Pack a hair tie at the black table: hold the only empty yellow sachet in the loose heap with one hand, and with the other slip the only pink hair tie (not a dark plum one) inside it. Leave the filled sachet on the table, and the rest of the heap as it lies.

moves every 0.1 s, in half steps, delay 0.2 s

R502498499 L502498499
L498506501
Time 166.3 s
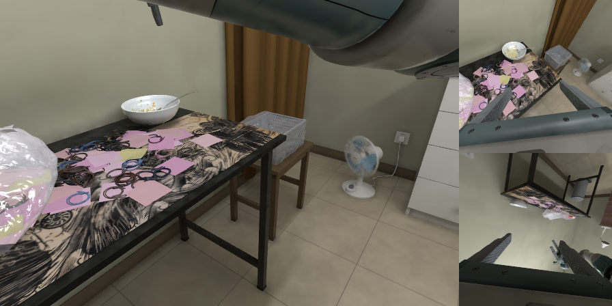C527 R616538444400507500500506400128e734565384 L486501394496573568593477529128e452477276

L492516506498502501492
L483538517498502504500
L472562529497504505493
L463586540495506507500
L455602549495508507493
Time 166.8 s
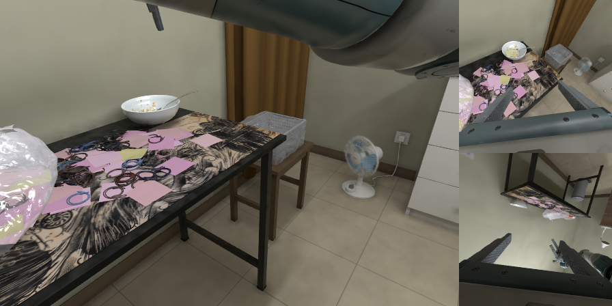C527 R616538445400507500500506400128e734565385 L484504396496574567593478529113e452478277

L450612553494508508500
L449618554495508510493
L447620555493508511500
L447620555493508511493
L449620557493508511500
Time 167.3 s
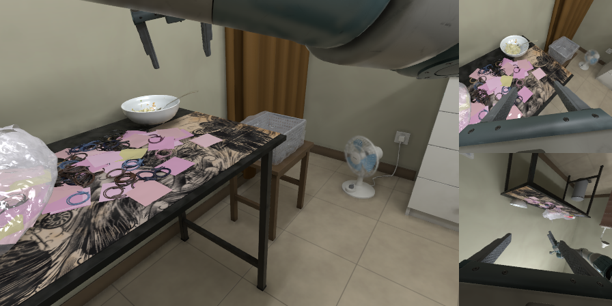C527 R616538445400507500500506400128e734565385 L475526407496576565596484524099e449480282

L447620558494508508493
L447620558495508510500
L446620557495508510493
L447618555493508511500
L447618555493508511494
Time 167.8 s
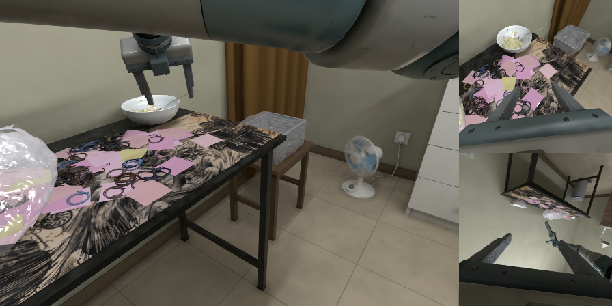C527 R616538445400507500500506400128e734565385 L464550419496579561598491519078e445487294

L449614554493506511500
L452606552495506510500
L461588544495506507500
L472566532497504505500
L483540520
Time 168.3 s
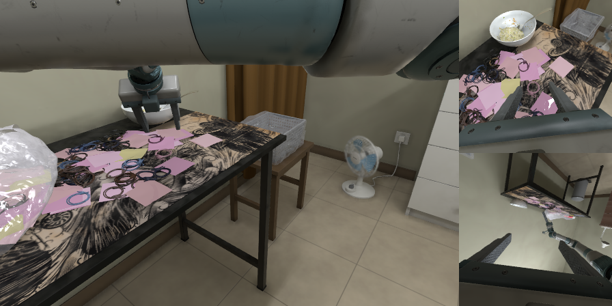C527 R616538445400507500500506400128e734565385 L453574430494581558599498514072e442498308

L492518509500500503497
L497506503500500503497
hold
L502498499500500500500
hold
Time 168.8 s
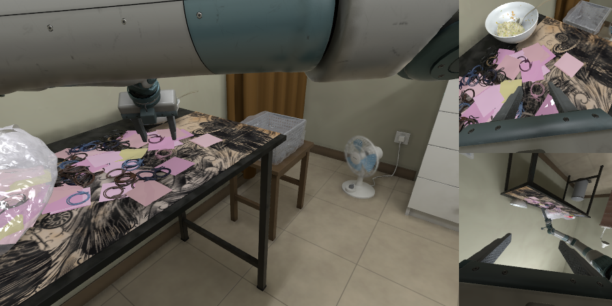C527 R616538445400507500500506400128e734565384 L450581434493582557599500512069e442504314

L502496499
hold
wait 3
L503494497
hold
hold
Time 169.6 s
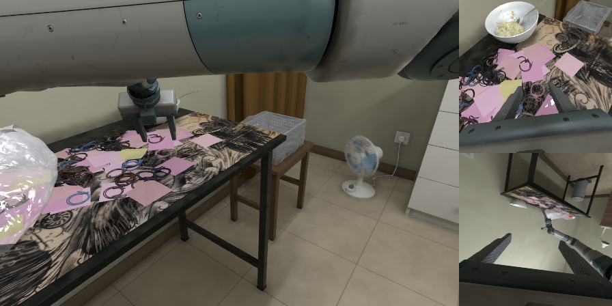C527 R616538445400507500500506400128e734565384 L450581434493582557599500512069e442504314

hold
L502498499
L501506502500506500500
L502518506501512502495
L505534512501522502500
L507548518501528502497
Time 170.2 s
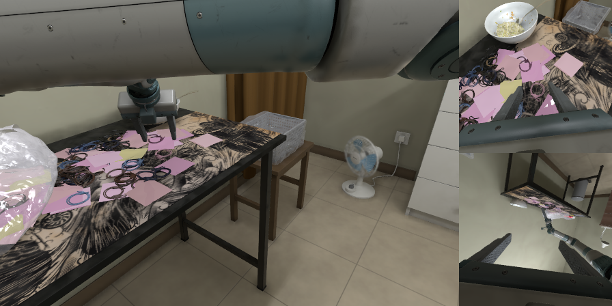C527 R616538445400507500500506400128e734565385 L450582434494582557599500511069e442504314

L504550517500528500500
L505546515500524500500
L504536507500516500500
L503526503
L503516500
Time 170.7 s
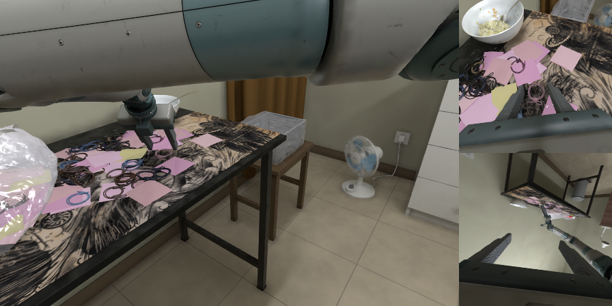C527 R616538445400507500500506400128e734565384 L451591437504582557600500494062e442508317

L502510499
L502504499
hold
hold
L502500499
L502498499500500500460
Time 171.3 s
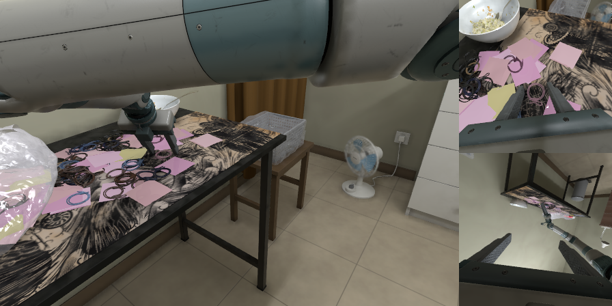C527 R616538444400507500500506400128e734565384 L451594437505582557600500491062e443510318

L502498499500500500460
L502498499500500500460
L502498499500500500490
L502498499500500500491
L502498499500500500494
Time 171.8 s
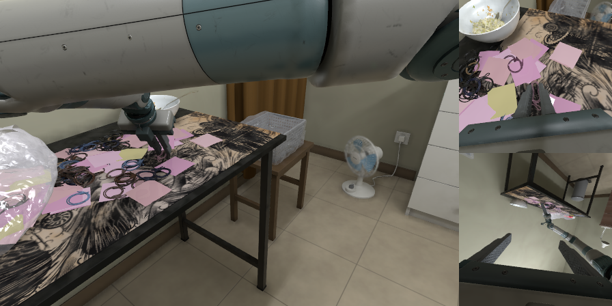C527 R616538445400507500500506400128e734565384 L451594437505582557600500491006e443510318

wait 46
L502496499
L502488499
L502474499
L504454499500498500500
L511440501501496502500
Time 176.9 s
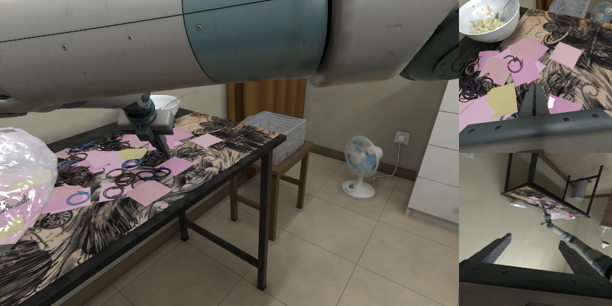C527 R616538445400507500500506400128e734565384 L451594437505582557600500491004e443510318

L529438504500488500500
L549444508498480501500
L573458514498470501500
L592472519500462500500
L605484521500454500500e510550570
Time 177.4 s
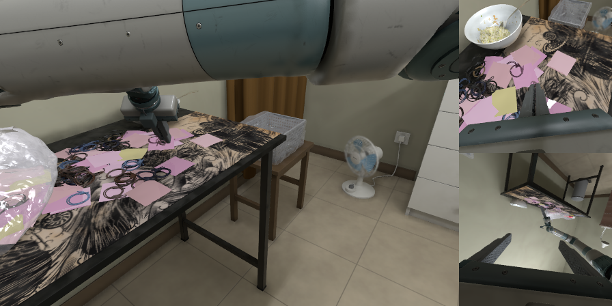C527 R616538444400507500500506400128e734565384 L454584438502582557600500496004e442508317

L610488524503452500500e517558591
L613488524503450500500e526570607
L613490522503450500500e537580621
L615490520503450500500e552582637
L615490520501450502500
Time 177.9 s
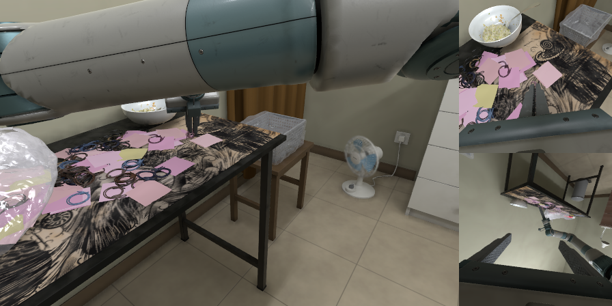C527 R616538445400507500500506400128e734565385 L474581442485582555597500526004e444517331

L615492520500450500500
L613494519500450500500
L614502516500452500500e596546652
L612510514500456500500e595514648
L608522516500460503500e591486640
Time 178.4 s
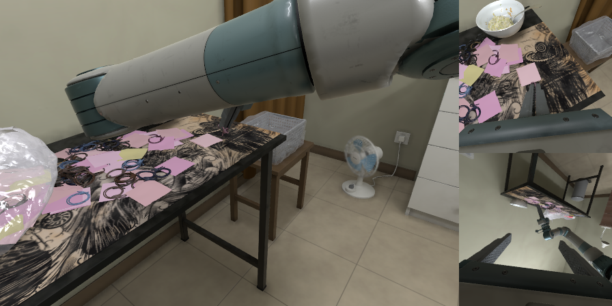C527 R616538445400507500500506400128e734565384 L497580447468582547582500557004e457533359

L602532515500464503500e591476628
L594538514500468500500e588472612
L584540512500472500500e579476593
L566534509500478500500e567482572
L548524507500486500500e550488549
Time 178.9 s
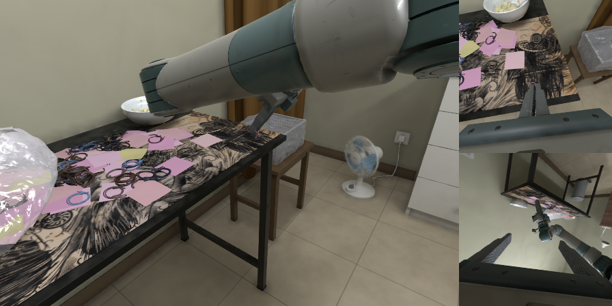C527 R616538445400507500500506400128e734565384 L519585451455582536563500577004e475533386

L528512502500492500500e529494528
hold
hold
hold
hold
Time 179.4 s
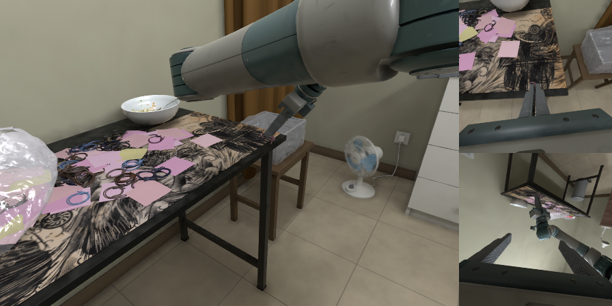C527 R616538445400507500500506400128e734565384 L529589453451582531555500584004e484530396

hold
L499500498
hold
L496502498
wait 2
L499498498
hold
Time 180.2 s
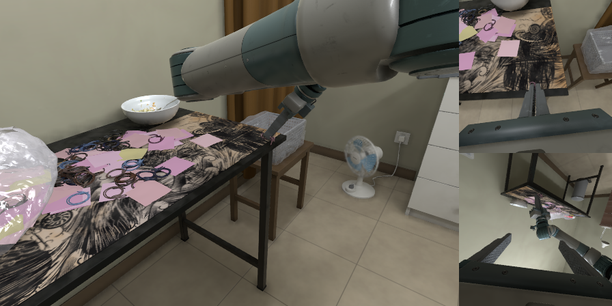C527 R616538445400507500500506400128e734565384 L528590453452582531555500584004e484530396

hold
L502504499e503496503
L500512497e501492504
L500520497e501490504
L499522498500500500540e501492504
L499516498502500499540e503494503
L499508498500500500540
L499500498500500500530
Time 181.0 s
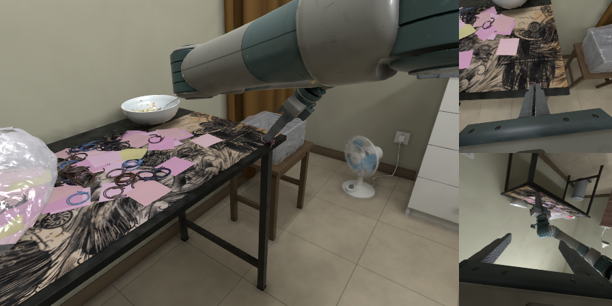C527 R616538445400507500500506400128e734565384 L528593453451582531555500584005e484529397

hold
L502498499
hold
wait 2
L499488498e498486504
L497474497e495472507
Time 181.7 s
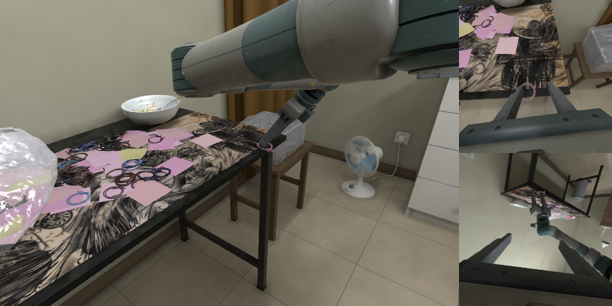C527 R616538445400507500500506400128e734565384 L529594453451582531555501584066e484528397

R500498497 L492456497500498497500e491450508
L479444494499496496492e481434503
L455442491498492491500e460416487
L429450485495486488490e442424466
L398464479494480484500e420440437
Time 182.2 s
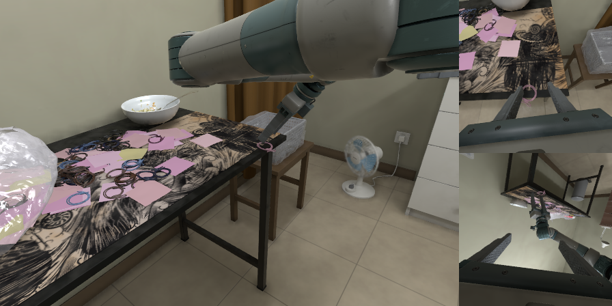C527 R616538445400507500500506400128e735565384 L527589453452582531554500584058e483522398

L379478475493478480491e413464417
L364486474493476477500e408472402
L359488473493474477490
L359488473493474477500
L360488472493474477491
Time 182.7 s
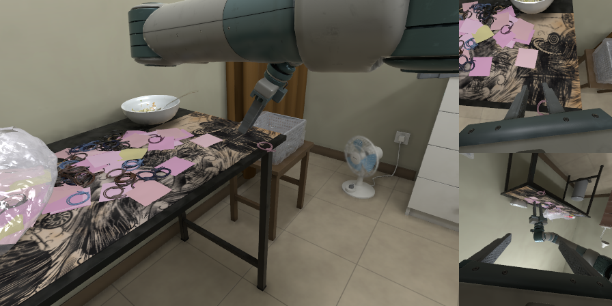C527 R616538445400507500500506400128e735565384 L508582449458588522543498590039e467510385

L362488474492474478500
L362488474492474478490
L362488474492474478500e463482429
L362488474493474477496
L363490475495474478500
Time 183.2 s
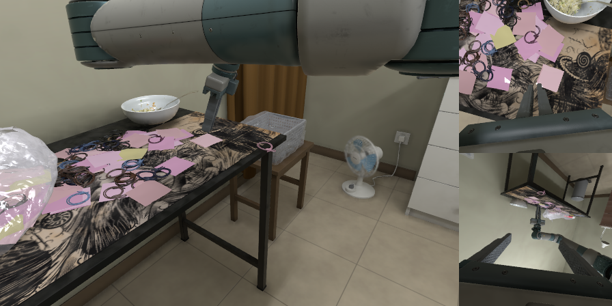C527 R616538444400507500500506400128e735565384 L480580444470595510526497597010e454507365

L367496474495474478495
L373506474496476477500
L381516475496480477500
L392526479500484479500
L407530480500486482500
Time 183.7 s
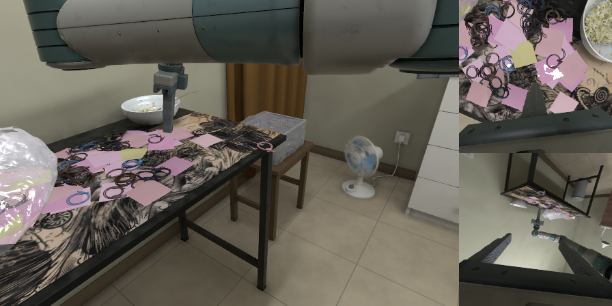C527 R616538444400507500500506400128e734565384 L452579439485599501507500600000e449505354

L428528483501488486500
L450520488501492489500
L472510492
hold
hold
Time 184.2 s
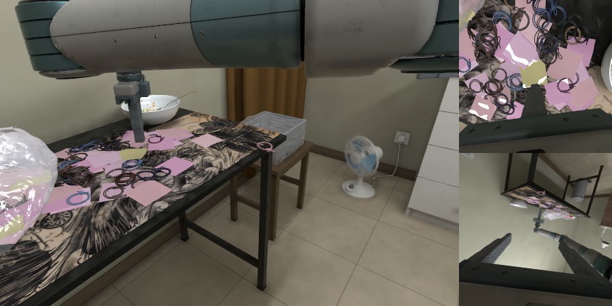C527 R616538444400507500500506400128e735565384 L434585435499600500498500600000e448507351

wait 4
L504496499
hold
hold
hold
L504504499
